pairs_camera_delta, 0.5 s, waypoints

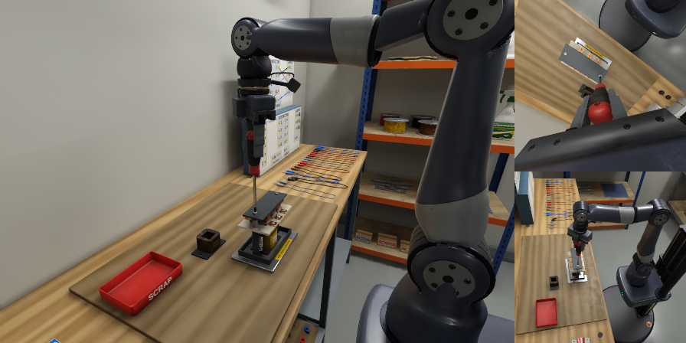R -5 -50 607, 1 93 36, 39 33 -86, 31. Base. Camera 489, -1 -93 -36

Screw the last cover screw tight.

position x=-1 y=+4 z=+1 rotation rx=+0.3 ry=+62.6 rz=+24.1 grip=-30 | base forward=+0 left=+0 turn_left=+0.0
